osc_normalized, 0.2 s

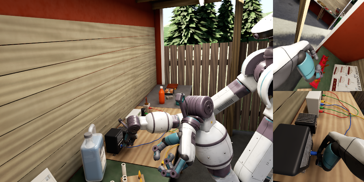R 858 -28 840, 45 25 -86, -17 -92 -36, 0, tips 23 47 134, 27 67 136, 9 55 84. L 483 545 1199, 79 31 -54, 54 -77 35, 10, tips 24 -37 133, 26 -80 135, 9 -54 92. Base. Camera 355 1034 1599, 33 -90 -28, -94 -32 -7

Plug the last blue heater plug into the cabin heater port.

[-0.032, 0.003, 0.000, 0.000, 0.000, 0.000, 1.00, 0.000, 0.000, 0.000, 0.000, -0.006, -0.003, 0.000, 0.000, -0.006, 0.000, 0.000, 0.000, 0.000, 0.000, 0.000, 0.83, 0.000, 0.000, 0.000, 0.000, 0.000, 0.000, 0.000, 0.000, 0.000, 0.002, 0.000, -0.001]
